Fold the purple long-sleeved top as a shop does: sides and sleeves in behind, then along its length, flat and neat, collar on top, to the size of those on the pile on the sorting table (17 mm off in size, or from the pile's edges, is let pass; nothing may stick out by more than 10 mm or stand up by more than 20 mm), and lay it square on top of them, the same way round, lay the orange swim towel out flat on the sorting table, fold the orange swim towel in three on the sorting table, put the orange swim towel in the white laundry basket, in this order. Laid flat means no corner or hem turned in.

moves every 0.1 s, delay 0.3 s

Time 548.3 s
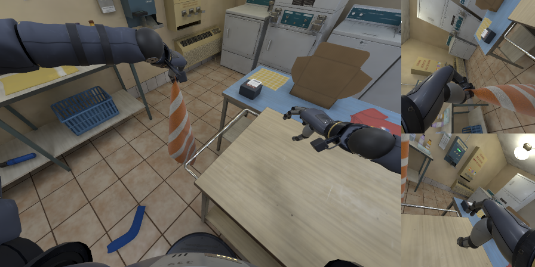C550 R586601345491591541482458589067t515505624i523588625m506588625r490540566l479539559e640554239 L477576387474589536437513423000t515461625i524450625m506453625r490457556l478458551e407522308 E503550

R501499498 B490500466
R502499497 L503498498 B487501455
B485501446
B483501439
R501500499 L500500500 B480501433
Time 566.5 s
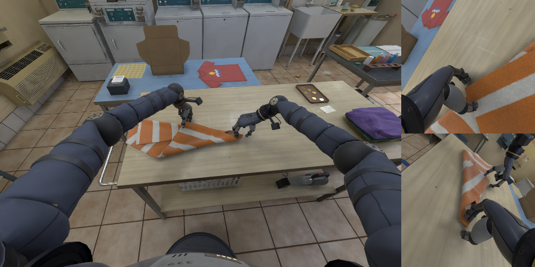C550 R555646373501600501401501514030t515525624i523569626m506569625r490540566l479539559e600581299 L483644394491596472471471409056t515489624i524418626m506418625r490460566l479461559e436576319 E503550

hold
hold
Ri501500499m501500500 L499500497
L498500495
L497500494
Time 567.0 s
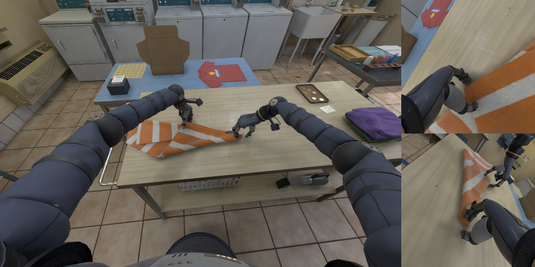C550 R555647373501600501401500514030t515525624i523569626m506569625r490540566l479539559e599581299 L483645394491596473471471409056t515489624i524418626m506418625r490460566l479461559e436576319 E503550

L498500494
L498500494
Ri500501501 L498500494
Rm499501500 L498500493
L498500494
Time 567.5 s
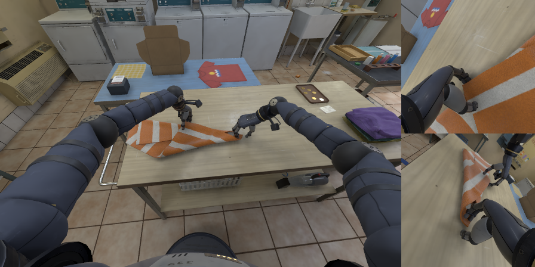C550 R555647373501600501401500514029t515524624i524569625m507569625r490540566l479539559e599581299 L482645391491596473471471409056t515489624i524418626m506418625r490460566l479461559e433576319 E503550

Ri499501500
L500500499
hold
hold
hold
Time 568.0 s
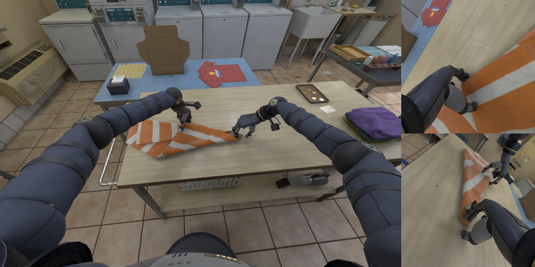C550 R555647373501600501401500514030t515524624i523570625m506570625r490540566l479539559e599581299 L481645388491596473471471409056t515489624i524418626m506418625r490460566l479461559e429577318 E503550

R499500500t500504500i500496500m500496500 L501500501t500495500i500505500m500505500
R498500501 L501500502
R497500501t500504500i500496500m500495500 L501499503t500495500i500505500m500505500
Rt500504500i500495500m500495500 L501499503t500496500i500505500m500505500
R498500500m500495500 L501499502t500496500i500505500m500505500
R497501500t500503500i500495500m500495500 L501500502t500496500i500506500m500505500
R497501500t500503500i500495500m500495500 L500500503t500496500i500506500m500505500
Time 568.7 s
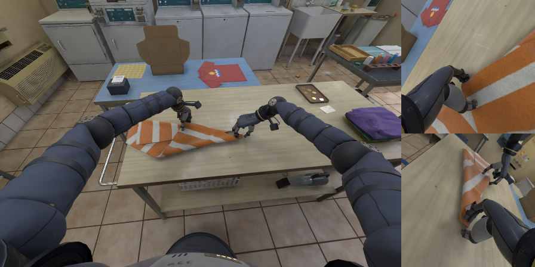C550 R555647373501600501401501514023t515528624i523566625m506566625r490540566l479539559e599581300 L482645389491596472471471409047t515484624i524422626m506423625r490460566l479461559e430577318 E503550

R498500500t500504500i500495500m500495500 L500500503t500496500i500506500m500505500
R498500500t500504500i500495500m500495500 L501499503t500496500i500506500m500505500
R498501500t500504500i500495500m500495500 L502499502t500496500i500506500m500505500
R498501500t500504500i500495500m500495500 L501499502t500496500i500506500m500505500
R498500500t500504500i500495500m500495500 L501500502t500495500i500506500m500505500
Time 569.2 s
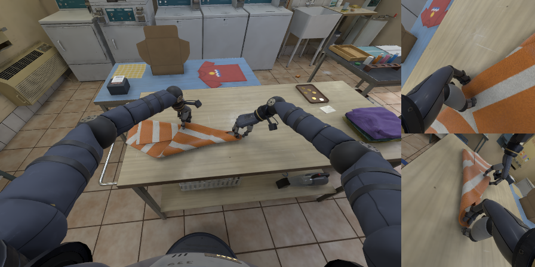C550 R553647373501600501401501514009t515534624i523558625m506558625r490540566l479539559e599581300 L482645391491596472471471409031t515478624i524432626m506431626r490460566l479461559e431577318 E503550

Rt500504500i500494500m500495500 L501500503t500495500i500506500m500506500
Rt500506500i500494499m500494499 L501500503t500495500i500506500m500506500
R500501500t500504499m500496499 L501499503t500495500i500506500m500506500
Rt501515495i498492497m500492496r500500499l500500499 Lt499495500i500507500m500506500
Rt502526490i496487495m499487493r500500497l500500497 L501500502t499495500i500507500m500506500
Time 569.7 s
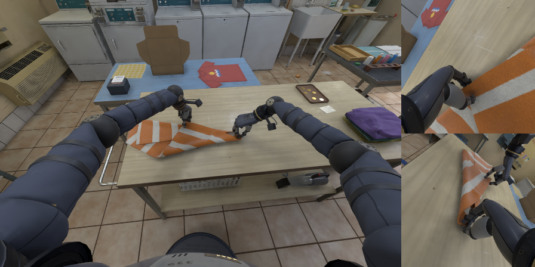C550 R552647374501600501401501514001t515535625i524552626m506552627r490540566l479539559e598582300 L482645392491596472471471409016t516471624i524441626m506440626r490460566l479461559e433576319 E503550

Rt503534485i495484493m498484491l501500497 L501500503t500494500i500508499m500506500
Rr500500497 L501499503t500494500i499506498m500506500
Rr500500497l501501498 L500499503t500493500m500506500
Ri498483492r500500497l500500498 Lt500492499m500504499
Rr500500497l500500498 Lt501490497m500505497
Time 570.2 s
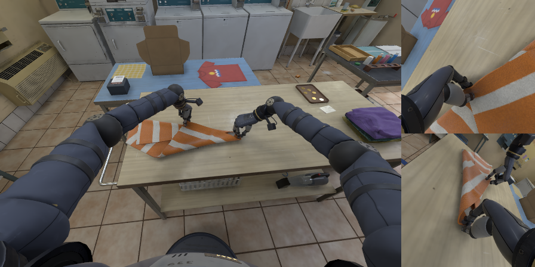C550 R552647374501600501401501514000t515537625i522551626m507549625r490540563l479539557e598582300 L483645393491596472471471409001t515465625i525451625m506449626r490460566l479461559e435576319 E503550

Rr500500497l500500498 Lt502479492i497509496m499510494r500500498l500500498
Rm498485491l500501498 Lt504470487i495514494m498515491r500500497
Ri495483493r500501497l500501498 Lt504467485i495515493m498516490l501500497
Rl500501498 Lr500500497
Lr500500497l501499498
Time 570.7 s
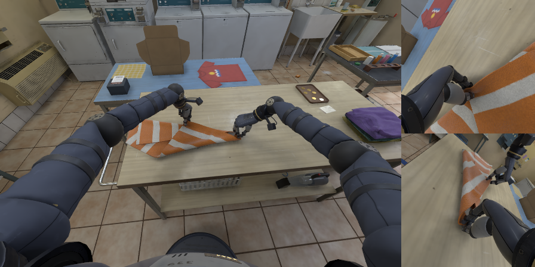C550 R552647374501600501401501514000t515537625i524551626m507550626r491540559l479540554e598582300 L483644394491596472471471409000t515464625i524451625m507450626r490460565l479461558e436576319 E503550

Rr499501499l500501499 Ll500500498
Li498515493r500500497l500500498
Rr499502499 Ll500500498
Lr500499497l500499498
Li496514494l500499498
